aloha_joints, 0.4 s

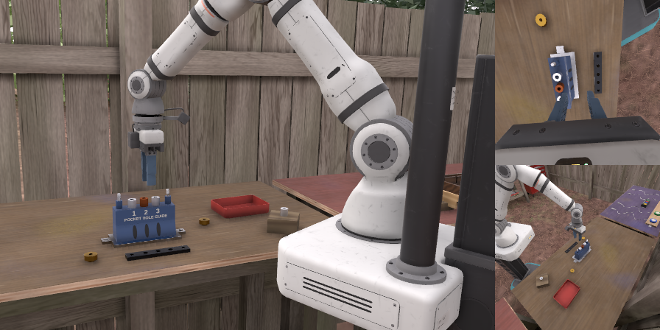R joints -14 34 98 0 48 -52, 597 131 168, -1 0 -100, -91 42 1, 36. Torso joints 554. Base. Camera -349 886 469, 63 -75 -21, -76 -65 3
[-0.238, 0.602, 1.711, 0.004, 0.840, -0.907, 0.32, 0.554, 0.000, 0.000, 0.000]

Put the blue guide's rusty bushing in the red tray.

[-0.193, 0.692, 1.576, 0.001, 0.884, -0.951, 0.32, 0.554, 0.000, 0.000, 0.000]
